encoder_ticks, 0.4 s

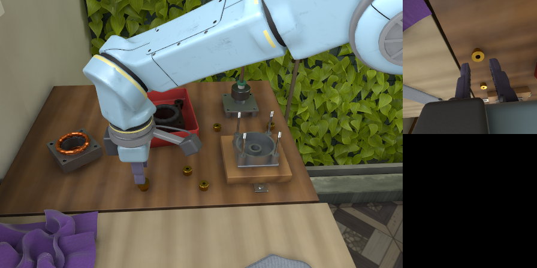R joints 9 59 -16 63 -4 71 -42, 695 -186 51, 0 0 -100, -4 -100 0, 29. Torso joints 461. Camera 618 215 463, -5 -77 -63, -100 6 1
2148,2717,1864,2762,2001,2858,1567,29,461

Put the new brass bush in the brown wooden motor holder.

2149,2721,1866,2766,2005,2849,1568,29,461
